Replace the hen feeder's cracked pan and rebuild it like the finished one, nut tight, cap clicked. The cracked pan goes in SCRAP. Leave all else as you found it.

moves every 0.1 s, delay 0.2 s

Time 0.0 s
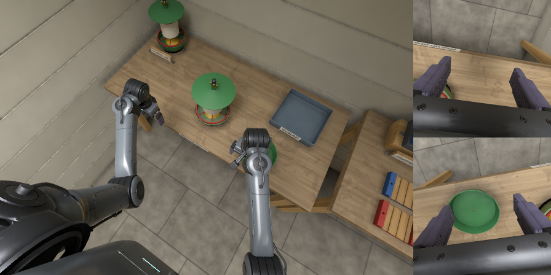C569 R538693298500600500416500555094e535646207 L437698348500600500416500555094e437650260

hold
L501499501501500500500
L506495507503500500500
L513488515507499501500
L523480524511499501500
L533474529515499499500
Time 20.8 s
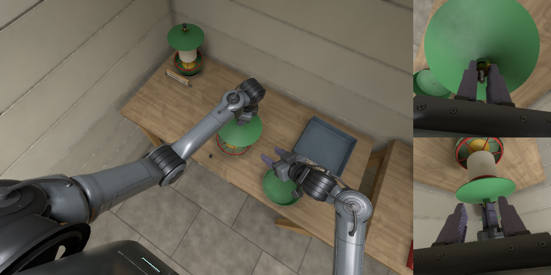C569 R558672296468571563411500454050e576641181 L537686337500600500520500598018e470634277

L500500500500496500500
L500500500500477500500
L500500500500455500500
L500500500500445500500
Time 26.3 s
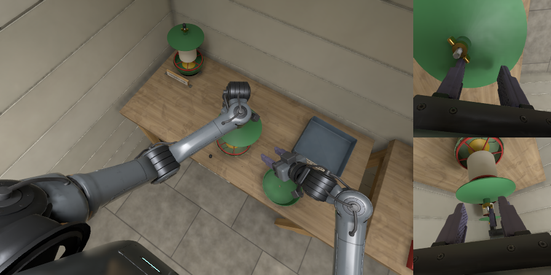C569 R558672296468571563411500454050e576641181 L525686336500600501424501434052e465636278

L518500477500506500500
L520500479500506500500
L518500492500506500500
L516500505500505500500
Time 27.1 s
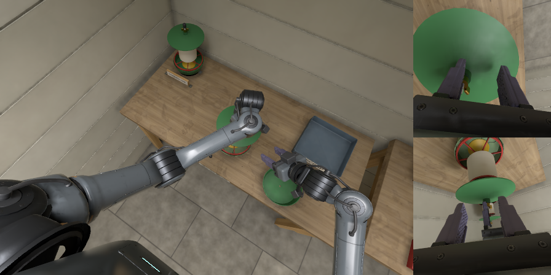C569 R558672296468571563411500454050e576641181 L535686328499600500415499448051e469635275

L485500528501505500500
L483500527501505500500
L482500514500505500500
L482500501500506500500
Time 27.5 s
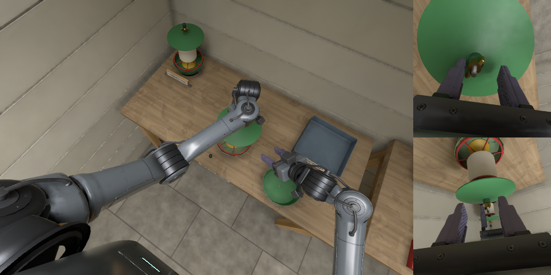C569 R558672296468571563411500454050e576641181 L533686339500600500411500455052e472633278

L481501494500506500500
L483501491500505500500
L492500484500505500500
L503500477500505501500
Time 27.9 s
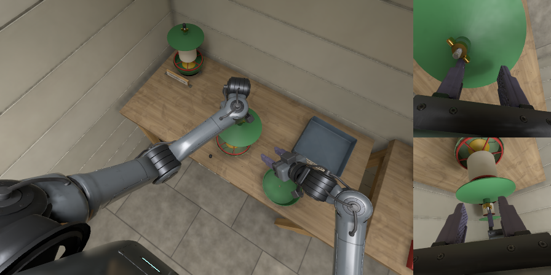C569 R558672296468571563411500454050e576641181 L525685339500600500407500463052e466636278

L509500473500506500500
L511500475499506500500
L513501486499506500500
L517499500500505500500
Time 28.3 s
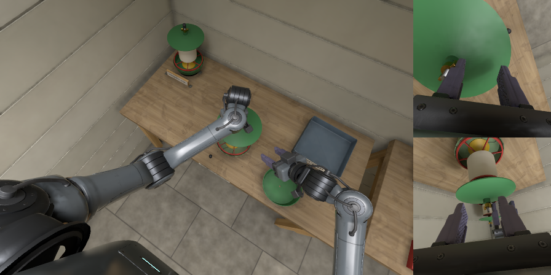C569 R558672296468571563411500454050e576641181 L526685330500600501404500471052e461640275

L519499506500505500500
L518499510500506500500
L510499518500506500500
L500499526500505500500
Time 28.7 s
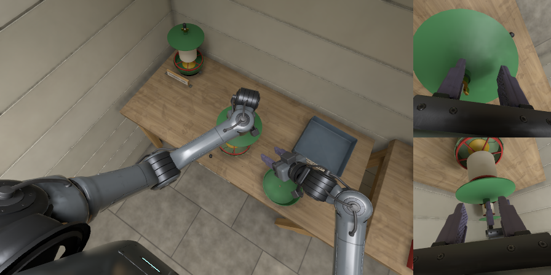C569 R558672296468571563411500454050e576641181 L533686329500600500402499479051e465638274

L494500531501505499500
L493500530501505499500
L489500518500506500500
L484499507500506500500
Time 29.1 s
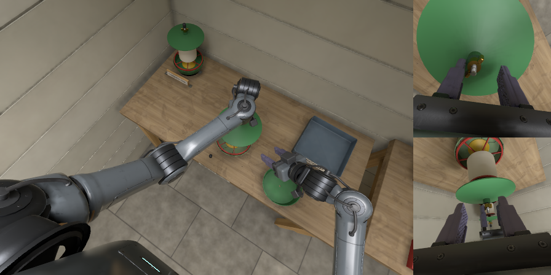C569 R558672296468571563411500454050e576641181 L533686340500600500401500487052e471633278

L480500500500505500500
L480501497500505500500
L487501488500505501500
L495500478500506501500
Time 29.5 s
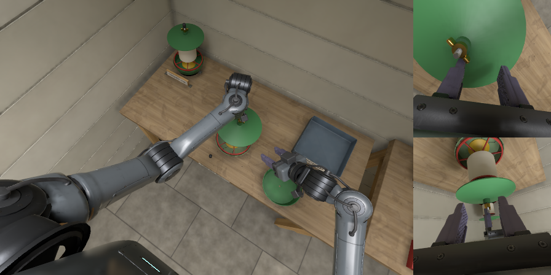C569 R558672296468571563411500454050e576641181 L526685343500600500400500496052e467634279

L500500471500506500500
L502501472500506500500
L508501483500505500500
L515499494500505500500
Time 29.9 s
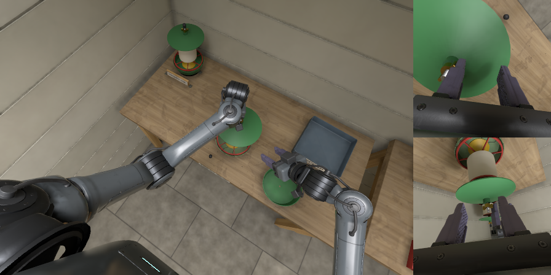C569 R558672296468571563411500454050e576641181 L524685334500600500400500505052e461640275

L520499500500506500500
L520499504500506500500
L515499513499505499500
L510499522500505499500
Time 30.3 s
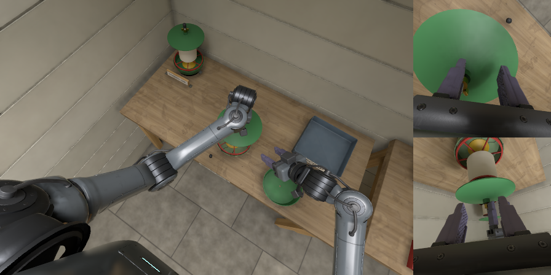C569 R558672296468571563411500454050e576641181 L530685331499600501401499513051e463639273

L510499517
L511500504500501500500
L508501498
L502500499
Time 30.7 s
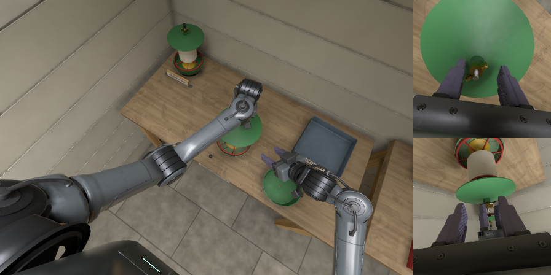C569 R558672296468571563411500454050e576641181 L536685337500600500402500519052e470634276

hold
hold
L500500500500500500460
L500500500500500500460
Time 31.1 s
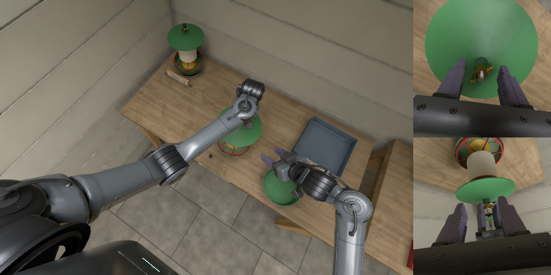C569 R558672296468571563411500454050e576641181 L537685337500600500402500519052e472633277

L500500500500500500460
hold
L500500500500500500460
L500500500500500500471
hold
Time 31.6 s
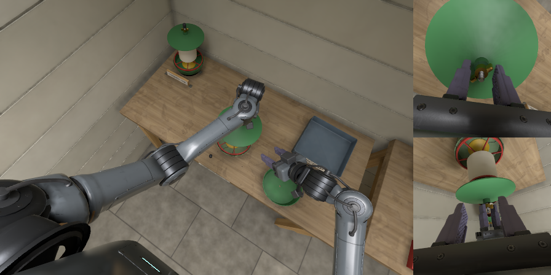C569 R558672296468571563411500454050e576641181 L537685337500600500402500519029e472633277

hold
hold
L500498500
L500496500
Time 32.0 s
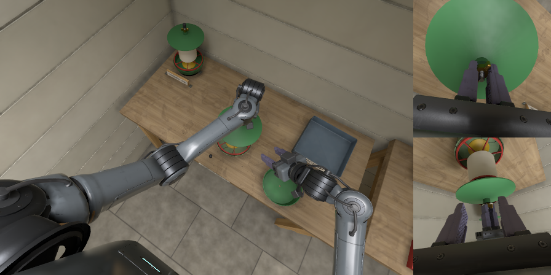C569 R558672296468571563411500454050e576641181 L537685337500600500402500519018e472633277

hold
hold
hold
L500486500
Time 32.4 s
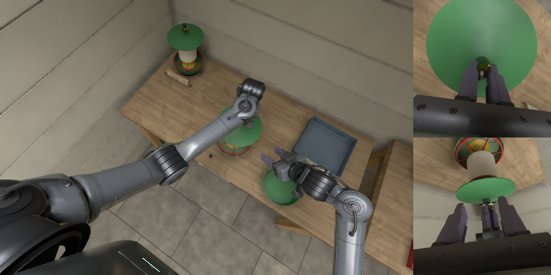C569 R558672296468571563411500454050e576641181 L537684337500600500402500519018e471633277

L499472501
L494464503500499500500
L486467505500497500500
L472489511500494500500
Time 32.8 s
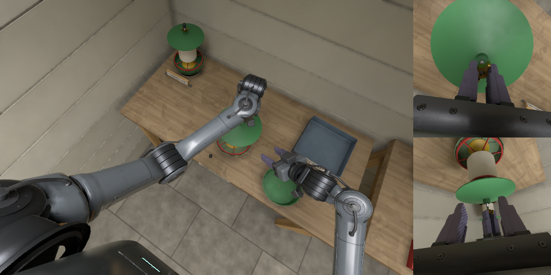C569 R558672296468571563411500454050e576641181 L537678337500600500402500519018e471633278

L461514514499491501500
L455526516499490501500
L455527517500490500500
L455527517501490500500
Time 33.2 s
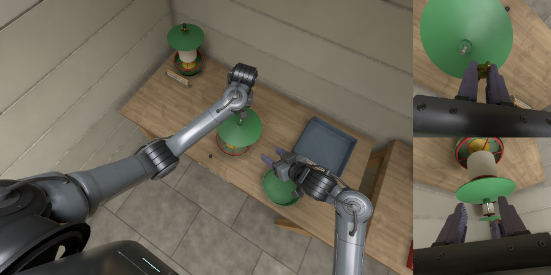C569 R558672296468571563411500454050e576641181 L526673341500600500400500510018e463635281

L456528516501490500500
L456527516500490500500
L456527515500490500500
L456529512500490501500
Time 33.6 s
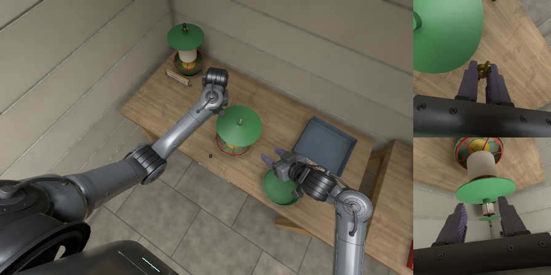C569 R558672296468571563411500454050e576641181 L506685349500600500400500495018e453641279

L456532508500490501500
L458534503501489500500
L460535498501490500500
L461536493500490500500
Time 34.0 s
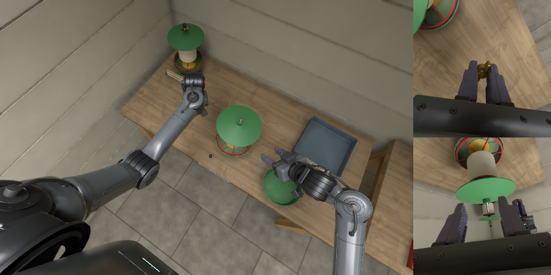C569 R558672296468571563411500454050e576641181 L487698354500600500402500479018e448644275

L461537492500490500500e499505486
L463536492500490501500
L466534492500491501500
L472527493500493500500
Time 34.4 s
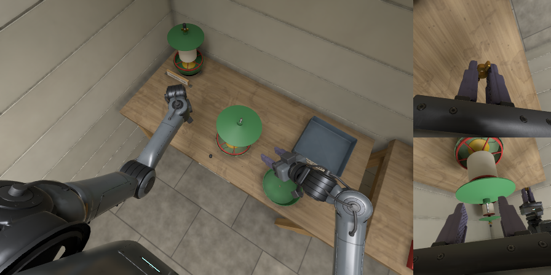C569 R558672296468571563411500454050e576641181 L469714353501600500407501464018e446647269

L480519495500495500500
L490510498
hold
hold
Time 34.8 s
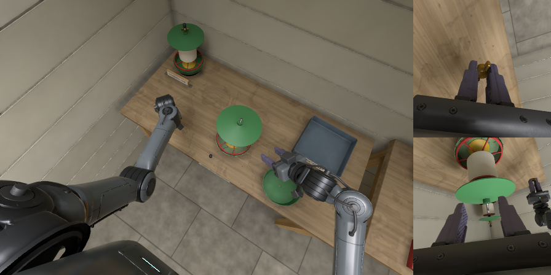C569 R558672296468571563411500454050e576641181 L456726350500600500411500454018e446648266

hold
hold
R500502500 L500501500
R500507500e498508500 L500507500e500507499
R500514500e498517500 L500515500e500516499
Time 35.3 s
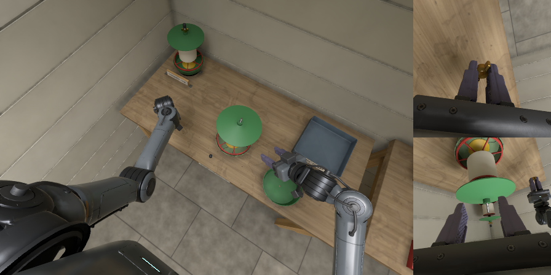C569 R558672296468571563411500454050e576641181 L456727350500600500411500453018e446648266

R500521499e499521500 L500521500e500521499
R500525500e499522498 L500525500e502520500
R500525500e499521499 L500525500e502520500
R500522500e500521500 L500521500e501521499
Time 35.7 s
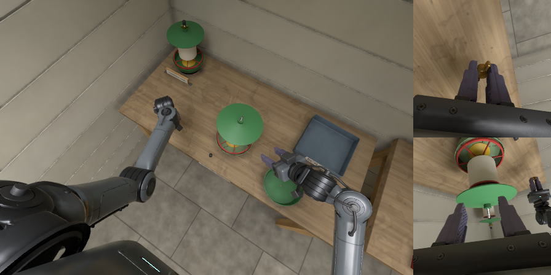C569 R558672296468571563411500454050e575641181 L456728350500600500411500453018e446648266

R500520500e500521500 L500520500e500521499
R500520500e500520500 L500520500e500521499
R500520500e500520500 L500520500e500520499
R500520500e500520500 L500519500e500520499
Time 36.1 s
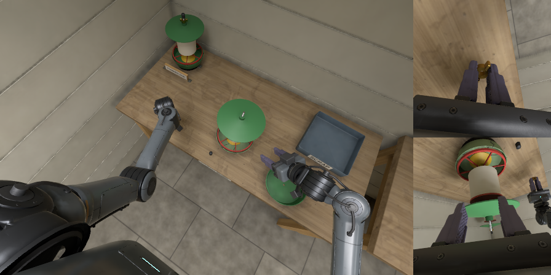C569 R558673296468571563411500454050e575642181 L456729350500600500411500453018e446647266

R500519500e501520500 L500518500e500520499
R500515500e502519501 L500515500e499521498
R500508501e502513502 L500508500e498515498
L500502501
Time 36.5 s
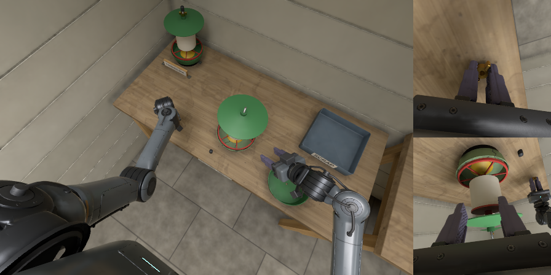C569 R558673296468571563411500454050e575642181 L456728349500600500411500453018e446648266

hold
R500500500
hold
L500501499500499500528
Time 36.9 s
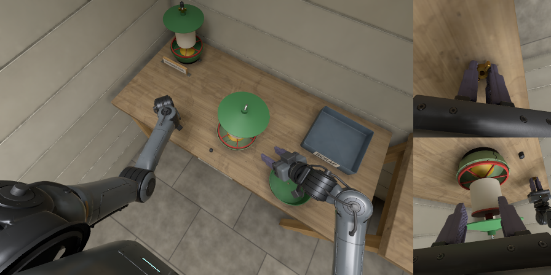C569 R558672296468571563411500454050e576641181 L456727350500600500411500454018e446648266

hold
L500500500
hold
hold
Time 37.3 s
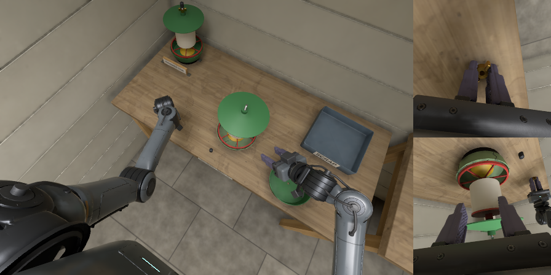C569 R558672296468571563411500454050e576641181 L456727350500600500412500453023e446648266

hold
hold
L500492500
L500480500
L505469499502503499500
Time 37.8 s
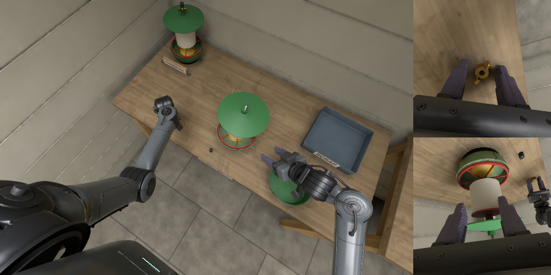C569 R558672296468571563411500454050e576641181 L456727350500600500412500453046e446648266

L512462496503507497500
L521460491505511495500
L530460489508516493500
L535461487510518493500
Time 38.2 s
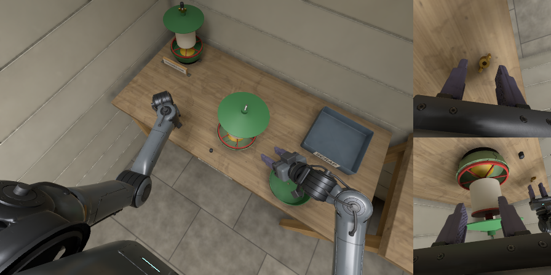C569 R558672296468571563411500454050e576641181 L458714349502600502410503457046e442649262

L536460486510519493500
L536460487511519493500
L536460488512518494500
L536460487512518495500
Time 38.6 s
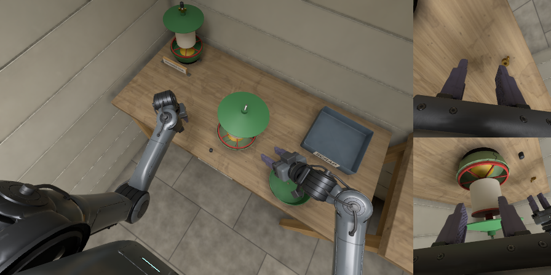C569 R558672296468571563411500454050e576641181 L472697343514598514403517483046e441651251

L536460486512518495500
L535460487513517496500
L535460487514517496500
L535459487515517496500
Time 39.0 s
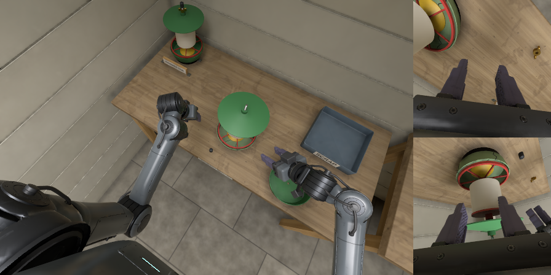C569 R558672296468571563411500454050e576641181 L488679337528593526404525514046e443652243

L536459487515516497500
L538463489517516498500
L542467493519517498500
L546479498519516499500
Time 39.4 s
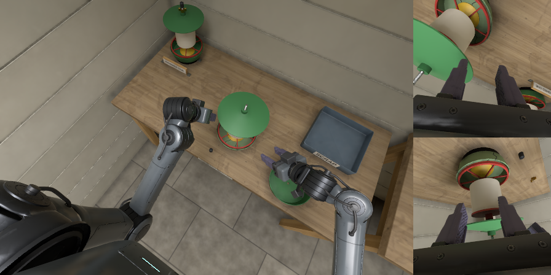C569 R558672296468571563411500454050e576641181 L503661331540584537412523542046e443652239

L548492504520515499500
L542502508517513499500
L531507507512509500500e510498497
L518507506507505500500e499500504
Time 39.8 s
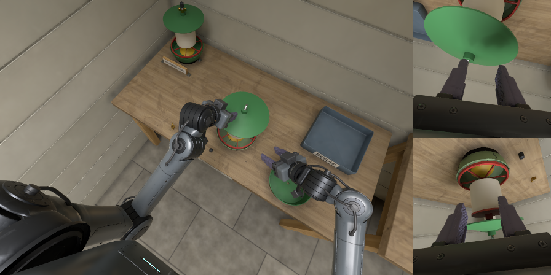C569 R558672296468571563411500454050e576641181 L523651330552570549426508567046e445652239

Le498501502
hold
hold
L501501501
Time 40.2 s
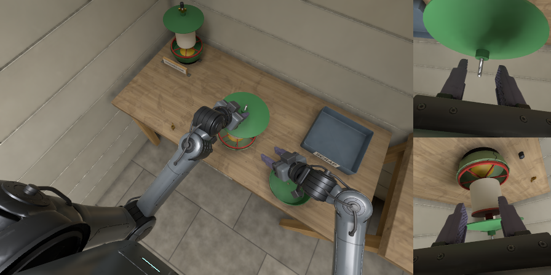C569 R558672296468571563411500454050e576641181 L532653332556564552433499574046e447651239

L506506506
L511511510
L513512510
L511511509
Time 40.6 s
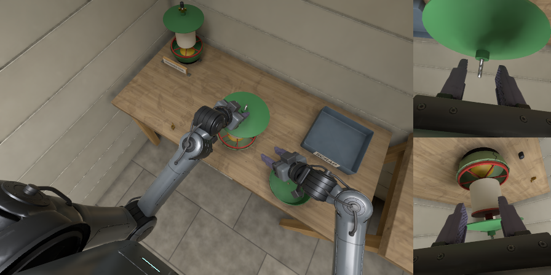C569 R558672296468571563411500454050e576641181 L533655334557564552433500574046e449651240

L509510508
L507508507e502499507
L504505504e499500505
Le499500502
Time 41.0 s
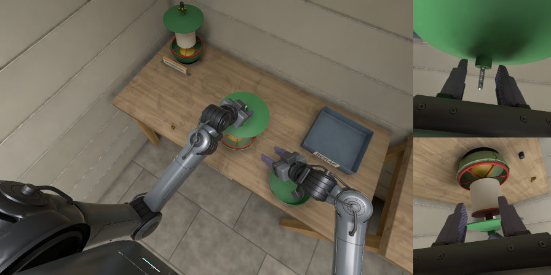C569 R558672296468571563411500454050e576641181 L538659337556564552433500574046e451650242

hold
L500500500
L500500500500500500460
L500500500500500500460
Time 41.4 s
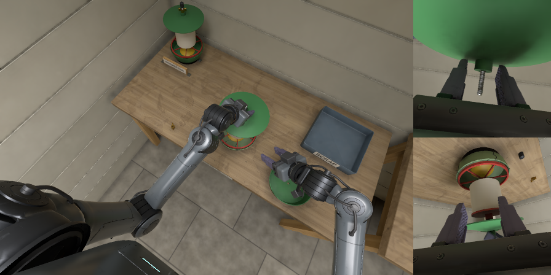C569 R558672296468571563411500454050e576641181 L539661338556564552433500574046e451650244

L500500500500500500460
hold
hold
L500500500500500500470
hold
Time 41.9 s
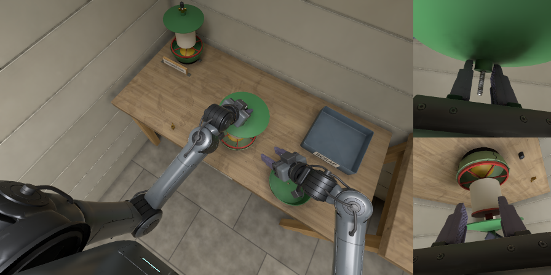C569 R558672296468571563411500454050e576641181 L539661338556564552433500574025e451650244

hold
L500497500
L500486500
L500472500
L500460500
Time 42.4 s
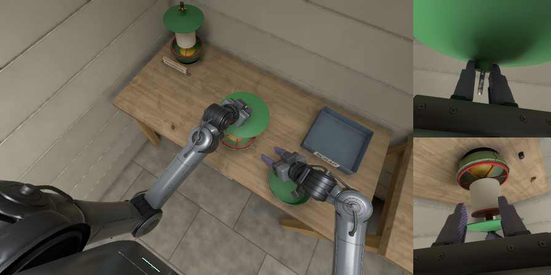C569 R558672296468571563411500454050e576641181 L539660338556565552433500574024e451650244

L500454501
L499452504
L495455510500499500500
L488470526500496500500
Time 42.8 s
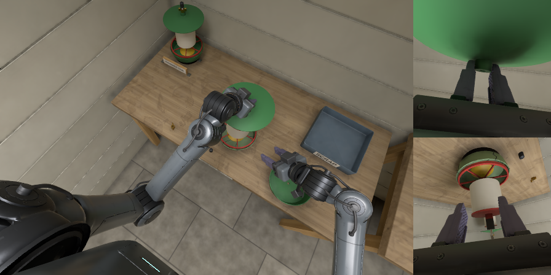C569 R558672296468571563411500454050e576641181 L539642339556565552433500574024e452649251

L480489542500494500500
L475503547500493500500
L472511544500492500500
L469523538500491501500
